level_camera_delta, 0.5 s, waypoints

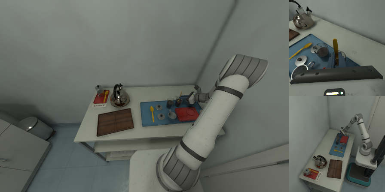R 320 609 570, -61 55 56, 67 -1 74, 10. Base. Camera 1571, 0 72 69, 100 0 0

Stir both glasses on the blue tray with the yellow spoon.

R510500506500500500496 B500500500
